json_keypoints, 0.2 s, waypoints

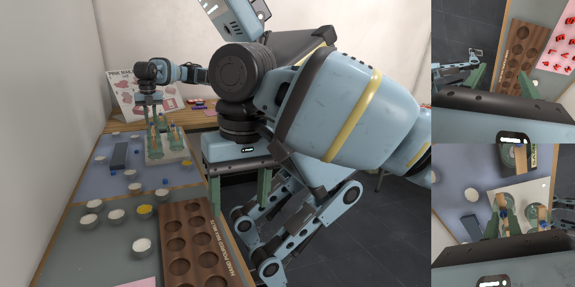R 465 -335 96, 2 0 -100, -100 0 -2, 20. L 344 390 163, 0 0 -100, 100 -1 0, 70. Base. Camera 467 688 408, -25 -88 -40, -96 28 -2
{"right": {"points": [462.9, -335.1, 216.2, 484.6, -335.0, 96.5, 444.9, -334.9, 95.9]}, "left": {"points": [343.9, 389.6, 283.4, 388.6, 389.2, 163.3, 299.0, 389.9, 163.4]}, "base": [0.0, 0.0, 0.000]}

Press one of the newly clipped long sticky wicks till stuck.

{"right": {"points": [463.1, -335.1, 223.0, 483.5, -335.0, 103.1, 443.7, -334.9, 102.9]}, "left": {"points": [343.9, 389.6, 283.4, 388.6, 389.3, 163.3, 298.9, 389.9, 163.4]}}
